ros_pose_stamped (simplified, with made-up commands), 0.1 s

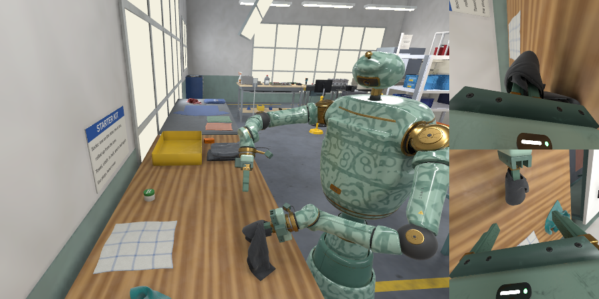R 555 -39 1052, 22 47 -85, 37 77 52, 110. L 541 39 912, 83 -41 -39, -29 28 -91, 4. Base. Camera 911 684 1518, -33 -87 -36, -94 34 2
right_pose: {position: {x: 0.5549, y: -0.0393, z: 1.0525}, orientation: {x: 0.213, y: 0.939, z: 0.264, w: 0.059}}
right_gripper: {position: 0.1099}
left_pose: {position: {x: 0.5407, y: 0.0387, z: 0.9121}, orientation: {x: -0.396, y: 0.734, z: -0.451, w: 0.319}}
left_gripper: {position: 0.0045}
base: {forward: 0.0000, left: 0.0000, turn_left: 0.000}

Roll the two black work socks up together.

right_pose: {position: {x: 0.5549, y: -0.0393, z: 1.0526}, orientation: {x: 0.213, y: 0.939, z: 0.264, w: 0.059}}
left_pose: {position: {x: 0.5423, y: 0.0383, z: 0.9141}, orientation: {x: -0.381, y: 0.729, z: -0.460, w: 0.335}}
left_gripper: {position: 0.0002}
base: {forward: -0.0002, left: 0.0000, turn_left: 0.000}
